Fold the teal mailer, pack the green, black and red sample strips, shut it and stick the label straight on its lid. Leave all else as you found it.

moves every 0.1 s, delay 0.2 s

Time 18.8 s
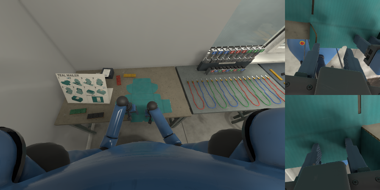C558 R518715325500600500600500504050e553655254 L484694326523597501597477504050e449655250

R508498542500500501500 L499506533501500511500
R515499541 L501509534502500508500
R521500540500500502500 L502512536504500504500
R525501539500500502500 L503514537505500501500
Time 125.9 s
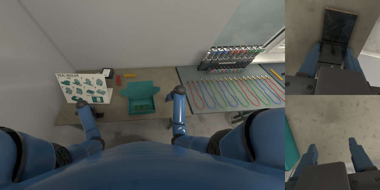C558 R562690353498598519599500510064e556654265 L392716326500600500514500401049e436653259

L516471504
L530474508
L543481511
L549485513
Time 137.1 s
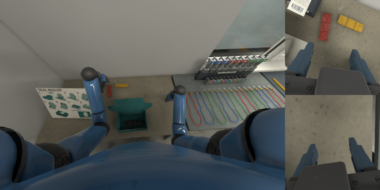C558 R562690353498598519599500510064e556654265 L424647371491587549597498522074e440646281

L490538528497501500500
L490539526498501500500
L490540522498500500500
L490540518497500500500
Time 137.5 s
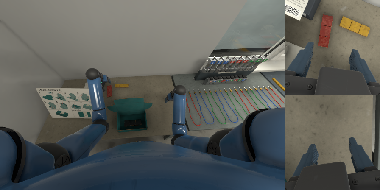C558 R562690353498598519599500510064e556654265 L420662382491589545598499521074e439645284

L491542515497500500500
L491544512498500500500
L491546509498500500500
L492546508498500500500
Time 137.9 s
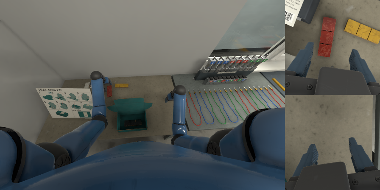C558 R562690353498598519599500510064e556654265 L415683391492591540598499521074e437641290

L492545507498500500500
L494541505498500500500
L497534503
L499520501
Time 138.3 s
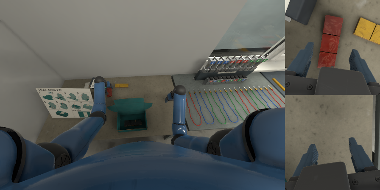C558 R562690353498598519599500510064e556654265 L412701394492592537598500521074e435638295

hold
hold
hold
L499508501
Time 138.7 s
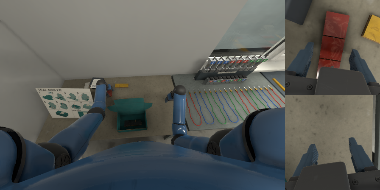C558 R562690353498598519599500510064e556654265 L411711395492593537598500521074e434635298

L499516502500499500500
L499511501
hold
hold
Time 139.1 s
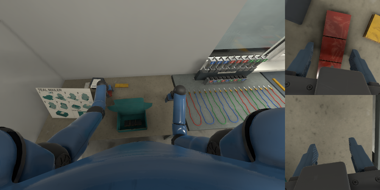C558 R562690353498598519599500510064e556654265 L411714395492593537598500522074e433633301

hold
L500500500500500500460
L500500500500500500460
L500500500500500500460
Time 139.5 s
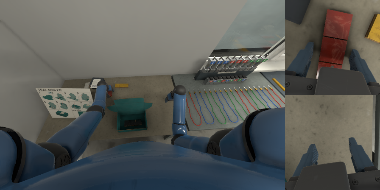C558 R562690353498598519599500510064e556654265 L411715395492593537598500522074e433633301

hold
hold
L500499500500500500460
L500499500500500500460
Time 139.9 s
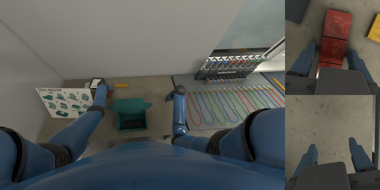C558 R562690353498598519599500510064e556654265 L411715395492593536598500522061e433633301

L500499500500500500490
L500497500500500500490
L500494500500500500490
L501483500
L501468499
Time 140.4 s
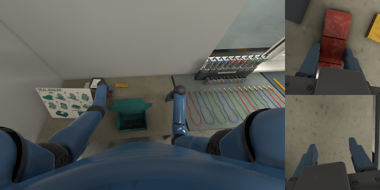C558 R562690353498598519599500510064e556654265 L411715395492593536598500522049e433633301

L503458496501500500500
L506453494
L509452492501500500500
L509452492502500500500
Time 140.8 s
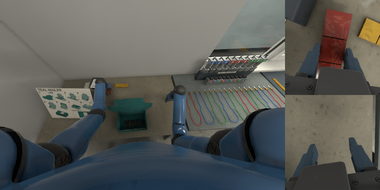C558 R562690353498598519599500510064e556654265 L412703394492593537598500522049e435637295

L509453490
L510453488501500500500
L510455484501500500500
L510456480501500500500
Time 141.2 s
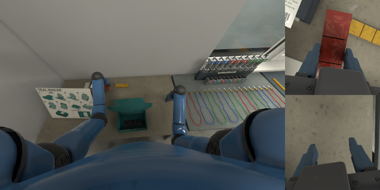C558 R562690353498598519599500510064e556654265 L416681391492592539598500522049e437641291

L511458476501500500500
L511460474501500500500
L511460473501500500500
L511460473501500500500
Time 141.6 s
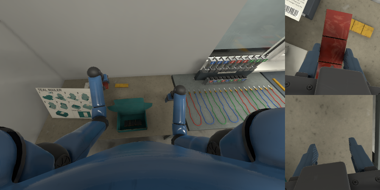C558 R562690353498598519599500510064e556654265 L420662382491591541598499522049e439643287

L509469479501500500500
L504486490
hold
hold
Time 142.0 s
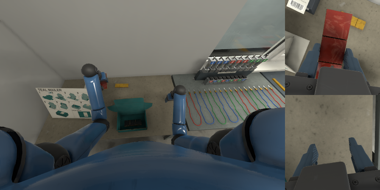C558 R562690353498598519599500510064e556654265 L425646371491590543598499522049e440644285

L500499501
hold
hold
L501498500
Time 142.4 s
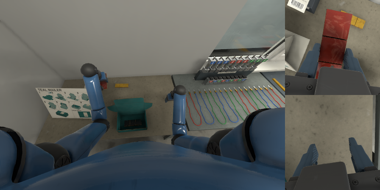C558 R562690353498598519599500510064e556654265 L425645371491590543598499522049e440644285

hold
hold
hold
B496501500
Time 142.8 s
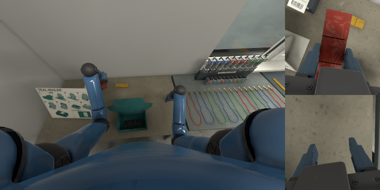C558 R562690353498598519599500510064e556654265 L425645371491590543598499522049e440644286

B486503501
B472507503
B458510504
B449513505
B445514506
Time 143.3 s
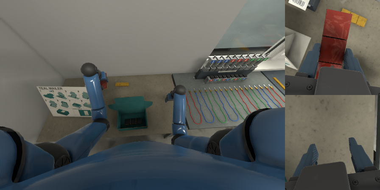C558 R562691352498598518599500510064e555654262 L425646370491590542598499522049e439644283

L499498497 B447513505
B453511504
B464509504
B478505503
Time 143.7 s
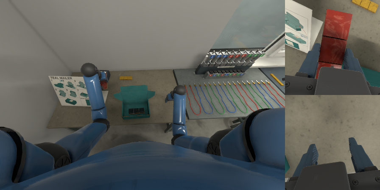C558 R562690354498598519599500510064e556654267 L425645372492590543598499522049e441644288

B492502501
hold
hold
hold
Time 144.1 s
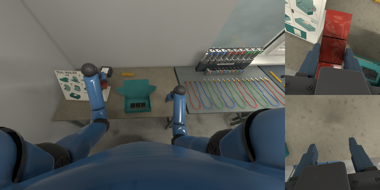C558 R562690354498598520599500510064e556654267 L425645372492590543598499522049e440644288

L500498498
hold
hold
hold
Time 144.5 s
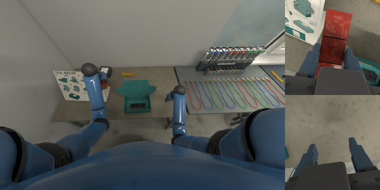C558 R562691353498598519599500510064e556654264 L425645371491590542598499522049e440644285

hold
hold
R496496505502493503500 L502506479503506501500
R491492508504486505500 L503513457506511502500
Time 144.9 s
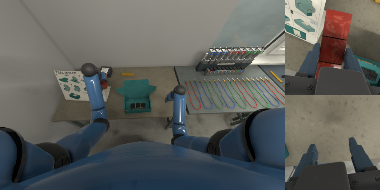C558 R562690353498598519599500510064e556654265 L425645371491590543598499522049e440644286

R490490508505484506500 L503515449507513502500
R490490508506484506500 L504515452506514502500
R490490510505484506500 L508518462504515502500
R490491511505485506500 L512521475503516502500
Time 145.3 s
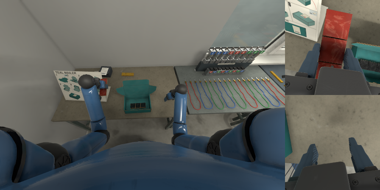C558 R559688356488597522596505527064e556654267 L426650357496586550600500508049e442651268

R490492511505485506500 L514522487501516502500
R490492510505484506500 L515523495500516502500
R490491509505484506500 L517523499500517503500
R489491509505484506500 L518523500499518503500
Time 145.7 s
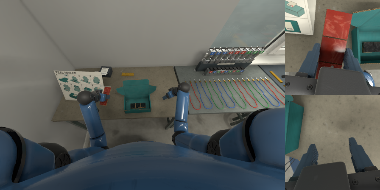C558 R554684361474593526586511550064e558653270 L431659344506584554599503484049e445655249

R489490509505484506500 L518523499499518503500
R490491508504484506500 L518524499499518503500
R491491509504484506500 L518523500500518503500
R491491509505485506500 L518522500499517503500
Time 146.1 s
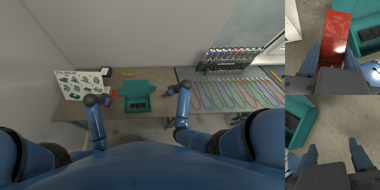C558 R550680365459588524570513570064e559652276 L439669344516585550591507458049e446655245

R490490508505485506500 L521520501499517503500
R490490507505484506500 L525516502498518502500
R490491508505484506500 L530512504497518502500
R491491508505484506500 L534509506497518502500
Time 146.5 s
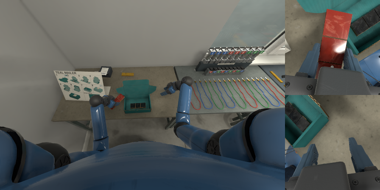C558 R545676369446582518549513586064e561649282 L447680344525587543575511435049e447655245

R491490508505484506500 L537508507497517501500
R491490508505485506500 L537507507496517501500
R490490507504485506500 L537506506496518501500
R491491507504484506500 L537505506496518501500
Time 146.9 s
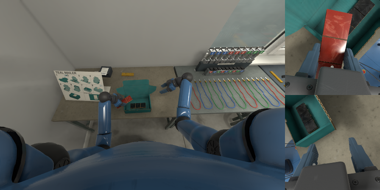C558 R541672372435576510525509596064e563646290 L462685347532589531555509417049e447655252

R492491507505484506500 L537506506496517501500
R492491506505486505500 L536506507497517501500
R495494504503491503500 L536506507497518501500
L533505506497516501500
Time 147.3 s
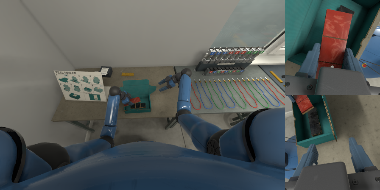C558 R537668375427569498500504600064e564641299 L479688350537592515530504405049e449653264

L520502503498510501500
R500499499 L506500500
L500499499
hold
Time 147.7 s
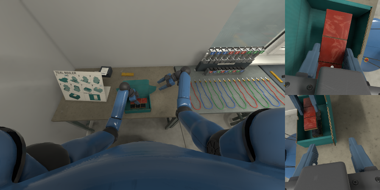C558 R536666376426567493492501600064e564638302 L492691352537593503507500400049e454649274

hold
hold
L499500500
L499501499
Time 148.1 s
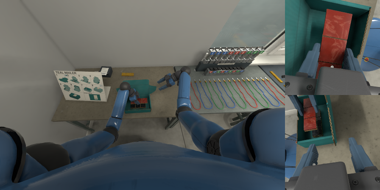C558 R536666376426567494492501600064e564639302 L492690353537593503507500400049e454649274

hold
hold
hold
L502516500
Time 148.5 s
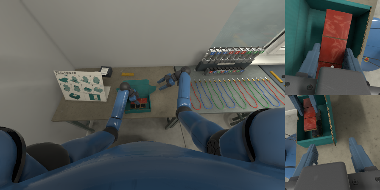C558 R536666376426567494492501600064e564639302 L492691352537593503507500400049e454650274

L505532500
L505535499
L504531500
L502523500
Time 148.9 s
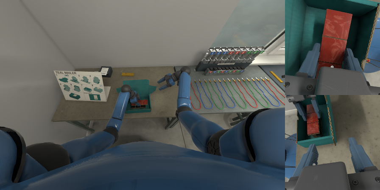C558 R536666376426567494492501600064e564639302 L494702352537593502507500400049e454650273

L500513499
L500505499
hold
hold
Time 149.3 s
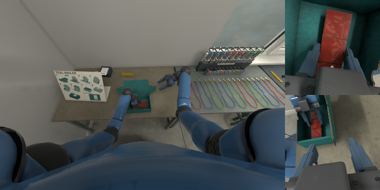C558 R536666376426567494492501600064e564639302 L494709352537593503507500400049e454650273

hold
hold
L500500500500500500515
L500499500
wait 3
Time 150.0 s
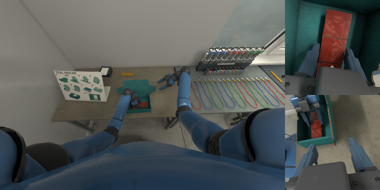C558 R536666376426567494492501600064e564639302 L494709352537593503507500400058e454650273

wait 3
L500499500
hold
L500498500
L499497499
L494486500
L485467501
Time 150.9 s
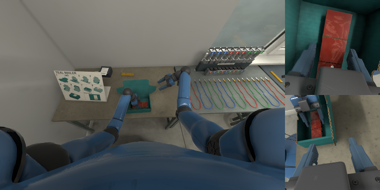C558 R536666376426567494492501600064e564639302 L494709353537593503507500400064e454650273

L477458501500500499500
L471462500501500497500
L463472499503501494500
L456482498504501492500
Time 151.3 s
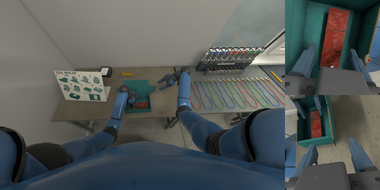C558 R536666376426567494492501600064e564639302 L488697353538593503507500400064e452650272

L451488498505501490500
L450490498506501489500
L450491497506501489500
L451491498506501489500
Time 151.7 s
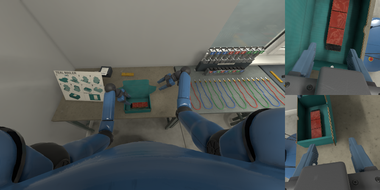C558 R536666376426567494492501600064e564639302 L469687352549587508507506400064e445651269

L453490500505501490500
L458487504503501490500
L470482514499501491500
L486475527495500493500
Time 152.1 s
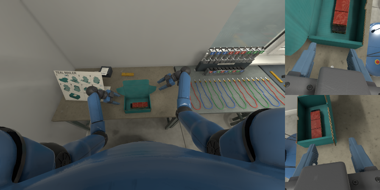C558 R536666376426567494492501600064e564639302 L448683351563576515507514401064e438651268

L497470536491500495500
L501468540490501495500
L502475532492500496500
L501488514
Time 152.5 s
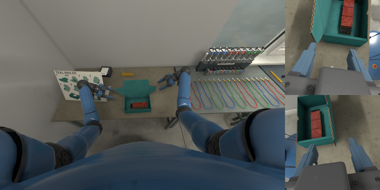C558 R536666376426567494492501600064e565639302 L440673362572569510508506400064e429644284

L500497502
hold
hold
hold
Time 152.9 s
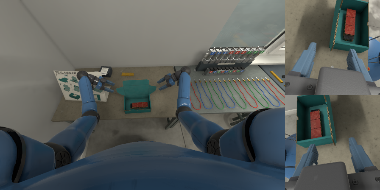C558 R536666376426567494492501600064e564639302 L440666370574567505507499400064e426637293

R490509501 L510509501
R480517501 L520518500
R477520499 L523520500
R480517498 L520517500
